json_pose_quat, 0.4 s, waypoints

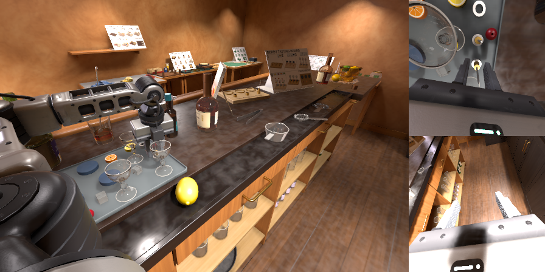R 530 -232 247, 84 12 -53, 14 -99 0, 76. L 308 534 40, 3 17 -98, 99 -16 0, 30. Base. Head 48 30. Camera 101 67 376, 58 64 -50, 74 -67 0
{"right": {"position": [0.530, -0.232, 0.247], "rotation": [0.033, -0.873, -0.060, -0.484], "gripper": 0.076}, "left": {"position": [0.308, 0.534, 0.040], "rotation": [0.056, -0.760, -0.644, -0.066], "gripper": 0.030}, "base": [0.000, 0.000, 0.000], "head": [0.837, 0.523]}

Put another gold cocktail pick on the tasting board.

{"right": {"position": [0.530, -0.233, 0.247], "rotation": [0.033, -0.872, -0.062, -0.484]}, "left": {"rotation": [0.055, -0.763, -0.641, -0.066], "gripper": 0.009}, "head": [0.834, 0.523]}
